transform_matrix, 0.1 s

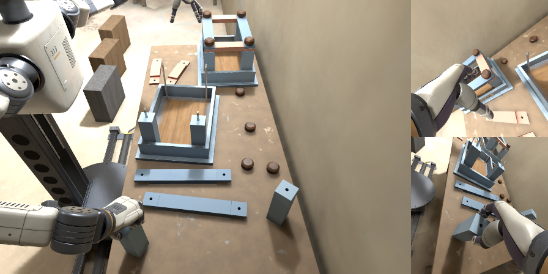R 360 -473 149, -1 -1 -100, 46 89 -1, 45, tips 15 17 124, 24 77 125, 7 77 125, -9 40 63, -21 39 57. L 510 360 313, 0 0 -100, -100 0 0, 96, tips 15 12 123, 21 -106 124, 4 -106 125, -13 -107 122, -28 -104 102. Camera 560 -798 821, 2 68 -73, 100 -3 -1
right matrix: -0.886 0.464 -0.007 0.360 0.464 0.886 -0.006 -0.473 0.003 -0.008 -1.000 0.149; gripper: 0.045; thumb: 0.015 0.017 0.124; index: 0.024 0.077 0.125; middle: 0.007 0.077 0.125; ring: -0.009 0.040 0.063; little: -0.021 0.039 0.057
left matrix: 0.000 -1.000 0.000 0.510 -1.000 0.000 0.000 0.360 0.000 0.000 -1.000 0.313; gripper: 0.096; thumb: 0.015 0.012 0.123; index: 0.021 -0.106 0.124; middle: 0.004 -0.106 0.125; ring: -0.013 -0.107 0.122; little: -0.028 -0.104 0.102

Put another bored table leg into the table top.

right matrix: -0.886 0.464 -0.005 0.362 0.464 0.886 -0.006 -0.466 0.002 -0.008 -1.000 0.169; gripper: 0.029; thumb: 0.016 0.040 0.119; index: 0.023 0.064 0.124; middle: 0.005 0.063 0.122; ring: -0.009 0.040 0.061; little: -0.020 0.040 0.055
